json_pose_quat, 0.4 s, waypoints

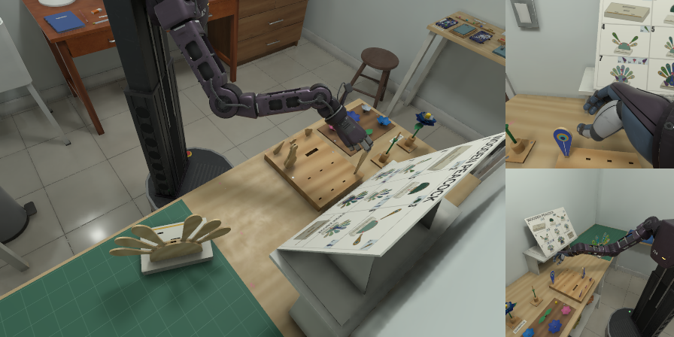R 664 -304 182, 59 24 -77, 51 -85 12, 25, tips 13 21 104, 20 58 106, 5 58 105, -8 33 55, -18 33 50. Base. Camera 370 -958 791, -2 63 -78, 99 13 8
{"arm": {"position": [0.664, -0.304, 0.182], "rotation": [0.034, -0.901, -0.268, -0.338], "gripper": 0.025, "thumb": [0.013, 0.021, 0.104], "index": [0.020, 0.058, 0.106], "middle": [0.005, 0.058, 0.105], "ring": [-0.008, 0.033, 0.055], "little": [-0.018, 0.033, 0.050]}, "base": [0.000, 0.000, 0.000]}

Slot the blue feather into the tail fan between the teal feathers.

{"arm": {"position": [0.701, -0.274, 0.129], "rotation": [0.049, -0.884, -0.302, -0.352], "index": [0.020, 0.059, 0.105], "middle": [0.005, 0.059, 0.105], "little": [-0.017, 0.033, 0.050]}}
